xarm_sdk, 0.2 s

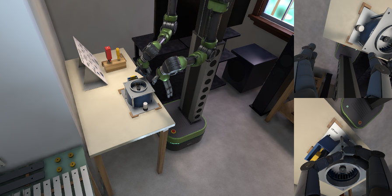R 409 -6 948, -4 2 -100, -76 65 5, 2, tips 0 -10 129, 12 10 131, -12 8 130. L 400 260 1039, 0 -1 -100, 29 -96 0, 126, tips 0 75 146, 12 -74 146, -12 -74 147. Base. Camera 857 1047 1867, -29 -64 -71, -91 41 1
right.set_servo_cartesian([409.0, -5.7, 947.7, 177.2, -0.6, -130.3])
right.set_gripper_position(13)
right.move_thumb(0.0, -10.4, 129.1)
right.move_index(11.5, 9.8, 130.6)
right.move_middle(-11.5, 7.5, 130.0)
left.set_servo_cartesian([400.3, 259.6, 1039.4, 179.8, 0.2, 16.8])
left.set_gripper_position(850)
left.move_thumb(0.0, 74.8, 145.5)
left.move_index(11.5, -74.3, 146.3)
left.move_middle(-11.5, -74.0, 146.7)
base.move(0.0, 0.0, 0.0)

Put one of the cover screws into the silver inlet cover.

right.set_servo_cartesian([409.1, -4.5, 944.4, 177.1, -0.2, -130.3])
right.set_gripper_position(7)
right.move_thumb(0.0, -9.8, 128.8)
right.move_index(11.5, 8.2, 129.8)
right.move_middle(-11.5, 7.6, 130.0)
left.set_servo_cartesian([400.3, 259.6, 1039.4, 179.8, 0.1, 16.8])
left.set_gripper_position(846)
left.move_index(11.5, -74.3, 146.4)
left.move_middle(-11.5, -73.9, 146.8)
base.move(0.1, 0.0, 0.0)
